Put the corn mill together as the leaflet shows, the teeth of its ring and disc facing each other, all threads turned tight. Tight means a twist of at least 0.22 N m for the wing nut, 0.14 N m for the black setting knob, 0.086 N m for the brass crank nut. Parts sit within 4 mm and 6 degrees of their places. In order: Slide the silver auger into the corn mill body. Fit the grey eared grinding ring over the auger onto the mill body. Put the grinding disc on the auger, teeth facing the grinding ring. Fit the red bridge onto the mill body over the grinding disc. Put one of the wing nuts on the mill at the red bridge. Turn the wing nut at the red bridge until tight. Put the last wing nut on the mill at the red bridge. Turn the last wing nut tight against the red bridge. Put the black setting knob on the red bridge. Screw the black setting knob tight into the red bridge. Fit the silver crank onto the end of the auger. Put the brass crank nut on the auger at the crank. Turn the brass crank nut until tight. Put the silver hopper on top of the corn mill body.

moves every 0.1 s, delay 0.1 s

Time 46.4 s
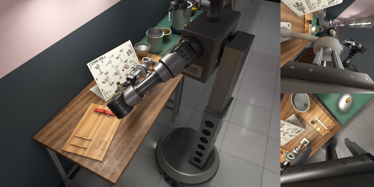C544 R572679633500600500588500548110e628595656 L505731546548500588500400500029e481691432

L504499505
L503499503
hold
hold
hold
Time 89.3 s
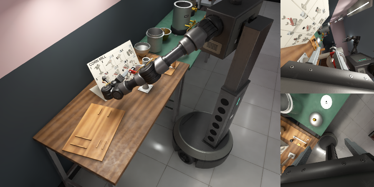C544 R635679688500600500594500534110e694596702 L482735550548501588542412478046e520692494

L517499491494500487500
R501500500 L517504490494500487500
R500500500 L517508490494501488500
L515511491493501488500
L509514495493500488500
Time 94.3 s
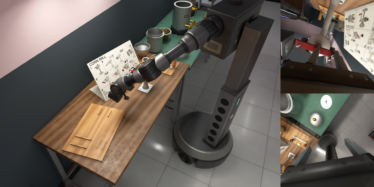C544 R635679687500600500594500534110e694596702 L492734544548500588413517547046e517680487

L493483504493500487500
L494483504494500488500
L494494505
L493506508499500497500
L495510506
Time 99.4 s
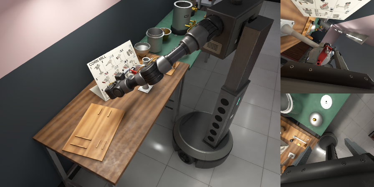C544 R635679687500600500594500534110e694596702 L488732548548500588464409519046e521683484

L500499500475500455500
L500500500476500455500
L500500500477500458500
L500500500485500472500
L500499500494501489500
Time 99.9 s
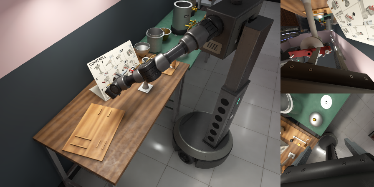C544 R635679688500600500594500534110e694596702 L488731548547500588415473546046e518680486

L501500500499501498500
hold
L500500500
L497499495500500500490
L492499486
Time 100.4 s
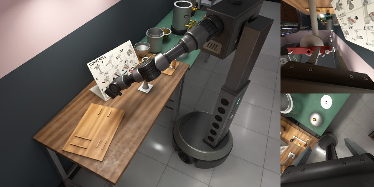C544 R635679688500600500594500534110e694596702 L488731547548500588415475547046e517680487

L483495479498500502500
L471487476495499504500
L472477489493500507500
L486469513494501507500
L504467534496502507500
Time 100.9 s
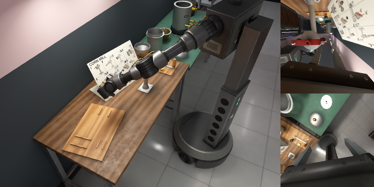C544 R635679687500600500594500534110e694596702 L477724542548510587417472549036e514673488

L518469544499502506500
L526475548499501506500
L529480549497501506500
L531487549494501507500
L535494549492501508500
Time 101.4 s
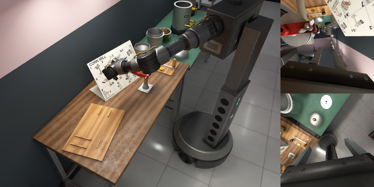C544 R635679687500600500594500534110e694596702 L489712565548519585422466552036e516661480

L538500549489501509500
L539504548487500509500
L539507547485500509500
L539508545485500509500
L539508546485500510500
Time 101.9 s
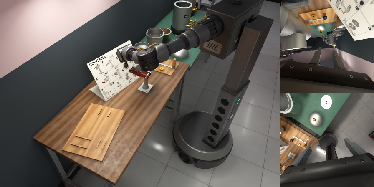C544 R635679687500600500594500534110e694596702 L508714588544544578427467560036e513659483

L538508545485499510500
L538508545485499510500
L537507545485500510500
L537507545485500510500
L537507545485500509500e482503571
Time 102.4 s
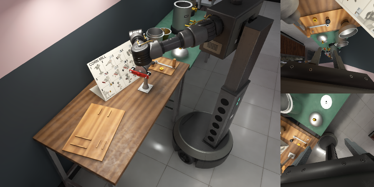C544 R635679687500600500594500534110e694596702 L524718608535567566431471567036e507662498

L537507544485499509500e486498580
L537506544485499510500e491493588
L538507544485500510500e499490594
L538507544485500510500e508486597
L539511542485500509500
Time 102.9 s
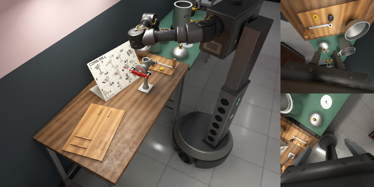C544 R635679688500600500594500534110e694596702 L545722632521587544435479573036e502660547

L540518537485500509500e528483593
L539528530485501509500e536486586
L538536521485501509500e539490574
L535544511487501507500e539503559
L531550501489502506500e536515545
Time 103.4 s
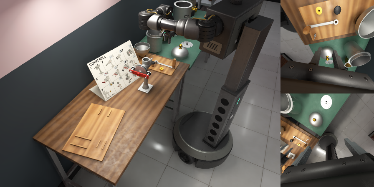C544 R635679688500600500594500534110e694596702 L563736646508598520438489578036e519655587

L527554495490502505500e532525533
L525556492491502504500
L523552492491502503500
L522547492492502503500
L518537494494502503500
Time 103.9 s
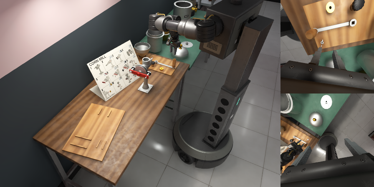C544 R635679688500600500594500534110e694596702 L574760643502600505441497581036e532667598

L513528495496501502500
L507517497
L502507498499500501500
hold
L500499500
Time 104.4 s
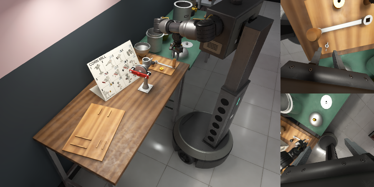C544 R635679688500600500594500534110e694596702 L579770641499600500443500582036e541675603

hold
L501501500
L500508500
L500516500500499499500
L500523499
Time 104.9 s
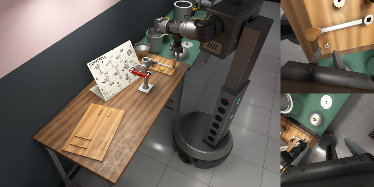C544 R635679688500600500594500534110e694596702 L579772641499600500443500582036e541676603

L500525499
L501522500
L500516500
L500508500
hold
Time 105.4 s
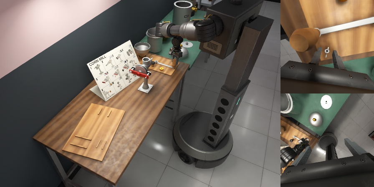C544 R635679688500600500594500534110e694596702 L579782641500600500442500581036e544683602

hold
L500500500500500500471
hold
hold
hold
hold
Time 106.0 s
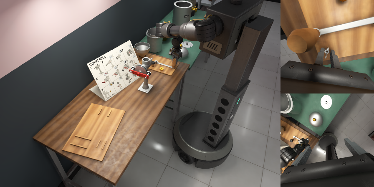C544 R635679688500600500594500534110e694596702 L579783642500600500442500581014e544683602

hold
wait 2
L500489499
L500477499
L499463500e488474503
L498454501500499499500e486468503
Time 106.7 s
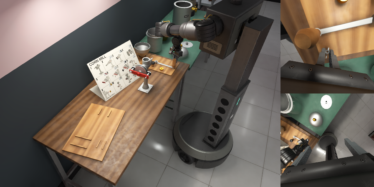C544 R635679688500600500594500534110e694596702 L579778641500600500442500581014e543681602

L493447502502497498500e481458501
L487445503503494497500e476454495
L479445504505491496500e471456487
L474448505506489495500
L469451505507488494500
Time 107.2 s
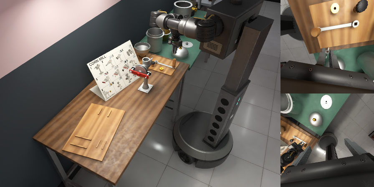C544 R635679688500600500594500534110e694596702 L575753643503600505436498577014e532662600

L467452503507488493500
L465455497509488492500
L462459490510489491500
L460466481512490489500
L459474474512492488500
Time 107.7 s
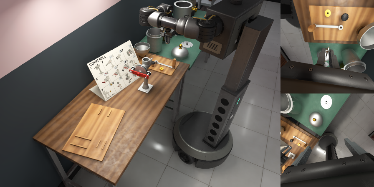C544 R635679688500600500594500534110e694596702 L556729642514596522421497561014e510649574

L458483468513494488500
L459488464513495488500
L460491462513495488500
L461492461513496488500
L461493461513496488500
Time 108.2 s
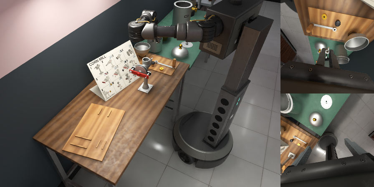C544 R635679688500600500594500534110e694596702 L536721625529585544415502552014e500655531

L460493461513496488500
L460492460513496488500
L460491460513496488500
L460492460513496487500
L460492461513496487500
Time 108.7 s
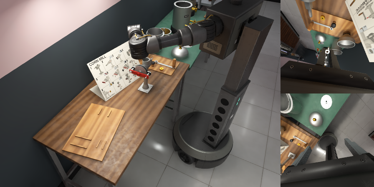C544 R635679687500600500594500534110e694596702 L517717606541565563412509548014e506658499

L460492461513496488500e512498468
L459491461513496488500
L460491461513496488500
L460491460513496488500
L461491460513496488500
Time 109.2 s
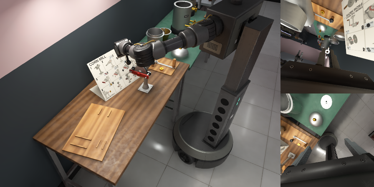C544 R635679687500600500594500534110e694596702 L496713586548540578412517544014e511659487

L462493458512496487500
L469496454511496487500
L478499449509496487500
L491504446506497487500
L503509445503498488500
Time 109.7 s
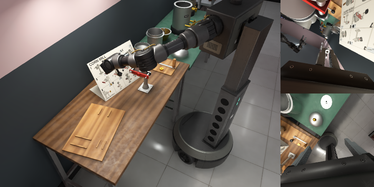C544 R635679688500600500594500534110e694596702 L481710566548517586413527542014e513663485

L513513446500499489500
L518515447499499490500
L522516449498500490500
L523516452498500490500
L527518463498500491500
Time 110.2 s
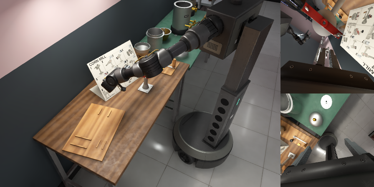C544 R635679687500600500594500534110e694596702 L488717537547506588419543540014e520666475

L531519477499500492500
L534519490500500494500
L534518497500500495500
L533517500500501496500
L530516501500501496500
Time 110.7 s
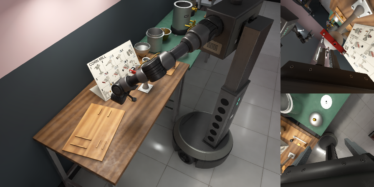C544 R635679688500600500594500534110e694596702 L503726528547502588424553539014e524669472

L526514500500501497500e508510495
L519510500500500497500e507508495
L511506500
hold
hold
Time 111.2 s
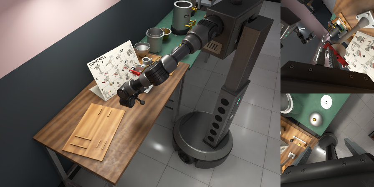C544 R635679687500600500594500534110e694596702 L512732528547499588427556539014e526673470

hold
hold
L499499501
L499499503
L498499505500501501500
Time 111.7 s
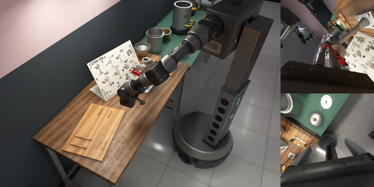C544 R635679687500600500594500534110e694596702 L512731529547500588427556539014e526673470

L500499506
L502500505
L503500505
L503500505
L504500507
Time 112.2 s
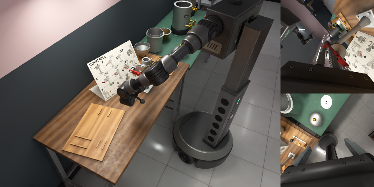C544 R635679687500600500594500534110e694596702 L512731530548500588427556540014e526673470

L501499501
hold
hold
hold
hold
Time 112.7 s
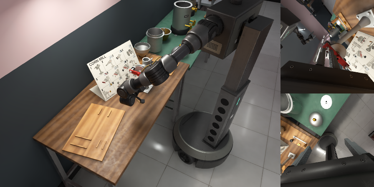C544 R635679688500600500594500534110e694596702 L512731530548500588427556540014e526673470

hold
L501500501
L501501499
L500501497499499500500
hold
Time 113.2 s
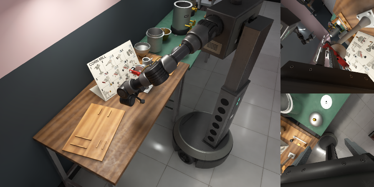C544 R635679688500600500594500534110e694596702 L512731530548500588427556540014e526673471

L500500498
hold
hold
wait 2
L501500502501501500500
L502500503
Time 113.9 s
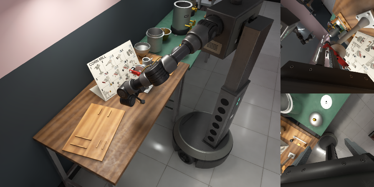C544 R635679688500600500594500534110e694596702 L512731530547501588427556539014e526673470

L503499505
L503499505
L503500506
L503500506
L504500506
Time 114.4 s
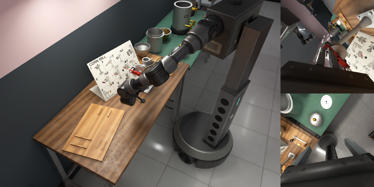C544 R635679688500600500594500534110e694596702 L513731532548500588427556540014e527675470

L503500504
hold
hold
hold
L501500502510500518500
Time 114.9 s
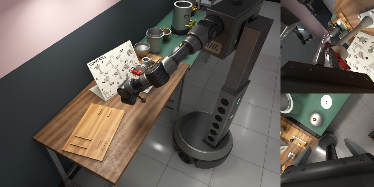C544 R635679687500600500594500534110e694596702 L514731533548500588427556540014e527675470

L501500502520500537500
L501500502526500548500
L501500503527500550500
L501500503527500550500
L501500503527500551500
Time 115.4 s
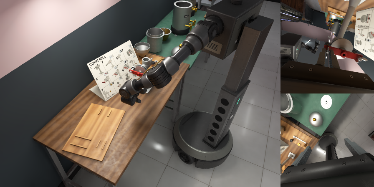C544 R635679687500600500594500534110e694596702 L514731533548500588413486547014e530674467

L501500503527500550500
L501500503527500550500
L500500503527500550500
L500500502526500549500
L499500500522499539500
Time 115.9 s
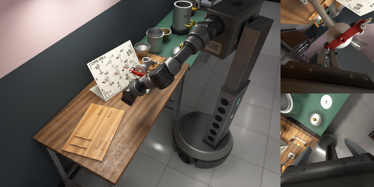C544 R635679687500600500594500534110e694596702 L514731533548500588459411522014e532672464

L498500499515500527500
L498500499508500514500
hold
hold
L499500500500500500500
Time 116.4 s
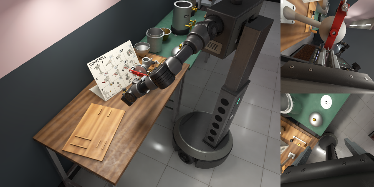C544 R636679688500600500594500534110e694596702 L514731533548500587490401505014e532672464

R499500500
hold
hold
L500500500
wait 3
L500500500500500500532
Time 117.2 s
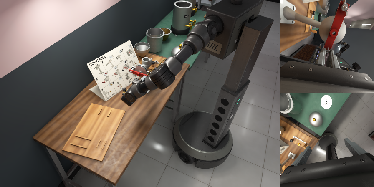C544 R635679687500600500594500534110e694596702 L514731533548499587490401505014e532672463

hold
hold
hold
hold
L500504499
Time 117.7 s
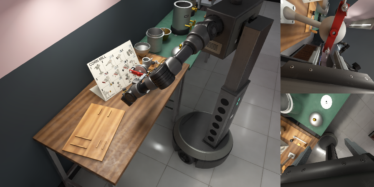C544 R635679688500600500594500534110e694596702 L514731533548499587490401505046e532672463

L500511498500499500500
L503511496498499498500
L510506493496500493500
L514504492494500489500
L515507492493500487500
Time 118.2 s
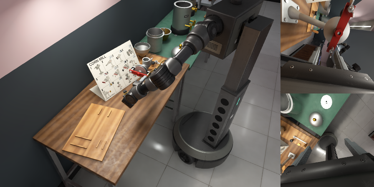C544 R635679688500600500594500534110e694596702 L516735531548500588484402508046e534674463

L510511495493500488500
L504514498493500488500
L498514502493500488500
L493511504493500487500
L490507505493500487500
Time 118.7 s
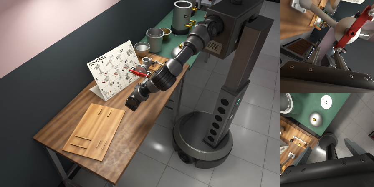C544 R635679687500600500594500534110e694596702 L519740529548500588464409519046e533677465

L489504506493500487500
L489499506493500488500
L490492506493500488500
L494486503493500488500
L499482501493500488500
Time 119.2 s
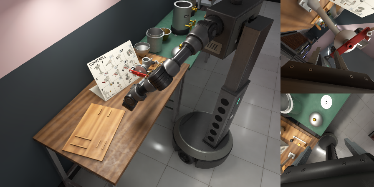C544 R635679687500600500594500534110e694596702 L515740532548500588446421529045e530677468

L504482498493500487500
L508484496493500487500
L512485494494500487500
L515487493494500488500
L516492492494500488500
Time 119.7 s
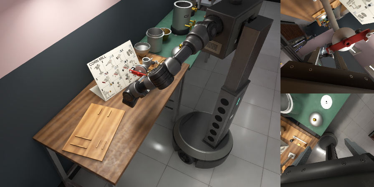C544 R635679688500600500594500534110e694596702 L517732530547500588430439538046e533673463

L516500492494500488500
L512507494494501487500
L508512496493501487500
L502513499493501488500
L499512501493500488500
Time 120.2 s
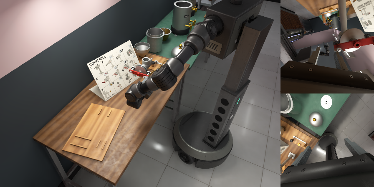C544 R635679688500600500594500534110e694596702 L522733528548499588420457543046e535673462

L495511503493500488500
L491508505493500487500
L488503507493500487500
L487496507493500488500
L489489506493500488500
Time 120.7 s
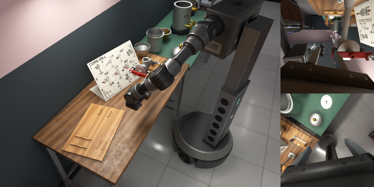C544 R635679687500600500594500534110e694596702 L519737529548499588413483547045e531676467

L492484504493500488500
L496482503493500488500
L498480501494500488500
L504481499494500488500
L508482496494500488500
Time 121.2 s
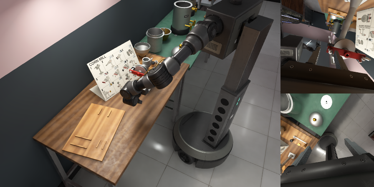C544 R635679688500600500594500534110e694596702 L517731531548500588412505548046e530674466

L512488494493500487500
L513495493494500487500
L513502494494500487500e507502493
L511507495494501487500e504499497
L508510497493501488500
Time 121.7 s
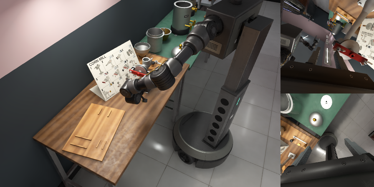C544 R635679688500600500594500534110e694596702 L521726528547500588416531545046e534674463

L506513498492501487500
L503515499492501487500
L494511503493500487500
L488506506493500488500
L485501508493500488500
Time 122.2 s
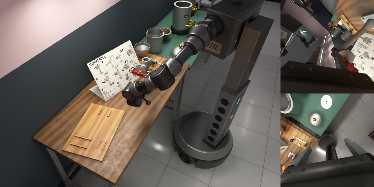C544 R635679687500600500594500534110e694596702 L522731528548499588425553541045e532675465

L484495508493500488500
L485491508493500488500
L487487507493500488500
L489483506494499488500
L494482504494499487500
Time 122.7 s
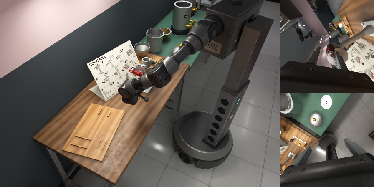C544 R635679687500600500594500534110e694596702 L515728532548500588439572534046e528673468

L500482500493500487500
L506486497493500488500e506499492
L511492495494500488500e510502490
L513498494494500488500e510503490
L512502494494501487500e507501495
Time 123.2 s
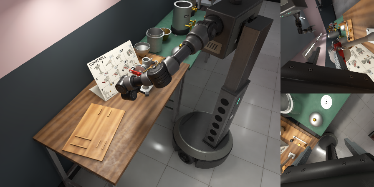C544 R635679688500600500594500534110e694596702 L516722531547500588456586524046e531674465

L511505495493501487500e505500496
L512509495493501486500e503500497
L508508497495500490500e502501497
hold
hold
